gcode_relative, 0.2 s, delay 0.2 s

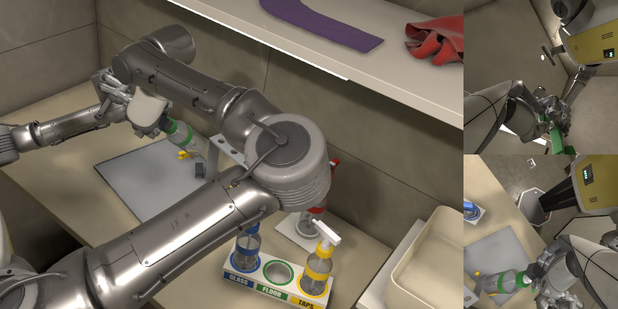R 512 102 365, 56 50 -67, -75 -5 -66, 17, tips 16 32 134, 26 65 135, 7 66 135, -11 47 60. L 505 184 367, 16 -99 1, 62 9 -78, 2, tips 16 -37 133, 18 -62 135, 7 -48 68, -11 -47 60. Base. Camera 29 -606 976, 55 55 -63, 76 -65 10

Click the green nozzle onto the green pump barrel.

T1 G91 G1 X0.0 Y0.0 Z0.0 A0.0 B0.0 C0.0 S1.6
T1 M100 (thumb) 0.0 -0.1 1.1
T2 G91 G1 X1.1 Y-2.7 Z-0.1 A0.0 B0.0 C0.0 S0.0
